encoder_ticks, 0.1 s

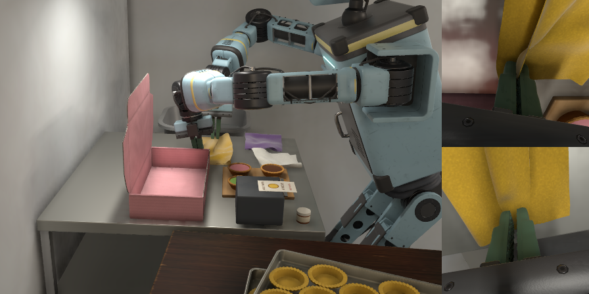R joints 127 35 -124 104 95 -62 -25, 485 -190 15, 0 0 -100, 100 -1 0, 6. L joints 110 5 -102 64 99 -89 -34, 525 33 18, -21 11 -97, -98 2 21, 2. Torso joints 432. Base. Camera 460 1450 580, 0 -94 -35, -100 -1 3
3492,2447,635,3228,3127,1344,1762,6,3298,2102,886,2771,3175,1035,1661,2,432,0,0,2048

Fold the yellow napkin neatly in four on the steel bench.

3492,2444,633,3228,3123,1343,1771,13,3298,2103,887,2770,3175,1035,1660,0,432,0,0,2048
